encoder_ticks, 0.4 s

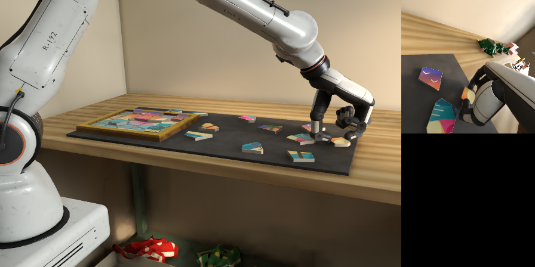R joints 47 27 90 -23 31 14, 541 -531 11, 0 0 -100, 52 -85 0, 18, tips 24 38 155, 25 93 157, 9 61 93, -14 57 83, -30 58 75. Torso joints 358. Camera -385 -569 309, 88 38 -29, 39 -92 -3
2588,2359,3070,1789,2404,2209,18,24,38,155,25,93,157,9,61,93,-14,57,83,-30,58,75,358

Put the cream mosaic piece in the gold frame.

2566,2324,3075,1715,2458,2296,3,25,47,152,26,85,153,9,64,90,-15,59,80,-30,59,72,358
